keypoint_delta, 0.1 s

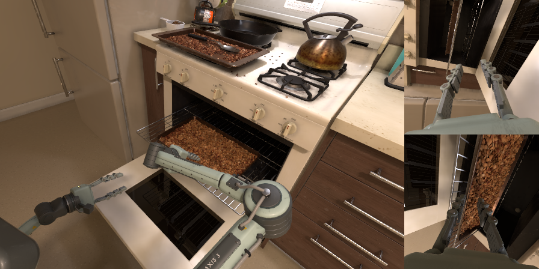R 16 609 567, 47 68 56, 44 -73 53, 30. L -269 707 528, 71 19 68, 24 85 -48, 46. Camera 1220, 5 63 77, 100 -9 0

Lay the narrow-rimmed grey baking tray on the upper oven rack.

R507500503502497503498503498 L493510485497507499487517510
